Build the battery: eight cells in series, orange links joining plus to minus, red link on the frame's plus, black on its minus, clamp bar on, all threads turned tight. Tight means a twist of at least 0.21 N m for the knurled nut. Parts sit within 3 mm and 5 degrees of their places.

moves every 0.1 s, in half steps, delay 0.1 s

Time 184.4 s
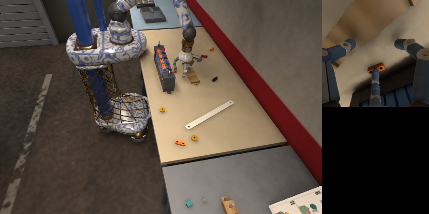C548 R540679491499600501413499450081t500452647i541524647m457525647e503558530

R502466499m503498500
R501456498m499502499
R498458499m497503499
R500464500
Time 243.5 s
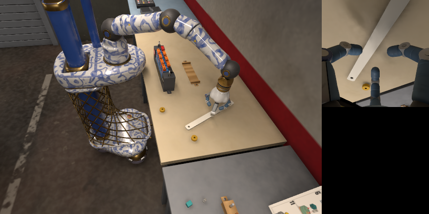C548 R571673403498600500556501417049t500466636i528516634m472516634e513585452

hold
R500502500
R500508500
R500520500
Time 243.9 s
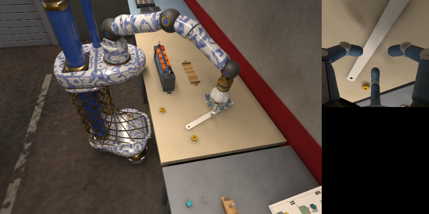C548 R572673403499600500556501417050t500467634i529516634m471517634e513585452

R501536498
R499550498
R498550499
R498540499
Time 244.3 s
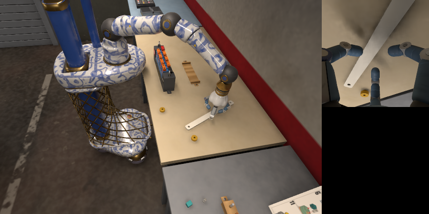C548 R572681403499600500556501417050t500467634i529516634m471517634e514589451

R500528500499500498500
R500518500
R499516502t500502499i497499499m503499499
Rt500504500i495497500m505497500
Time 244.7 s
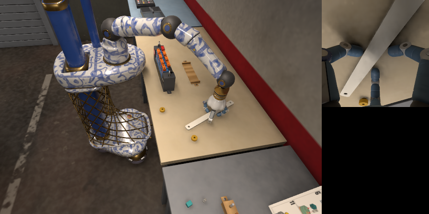C548 R571686403500600499556499417050t500468633i529516633m471516633e514591450

Rt500504500
Ri496498501m504498501
Ri496498501m503498501
Rt500496502m503498501
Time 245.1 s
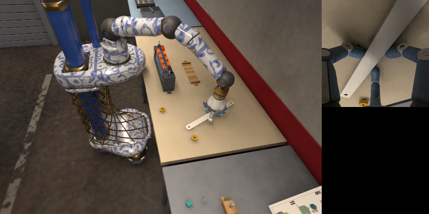C548 R572686403500600499556499417040t500471632i524514632m476514632e514591451

Ri497498501m499500501
Ri497498501
Ri496498501
hold
Ri497498501
Ri497498501
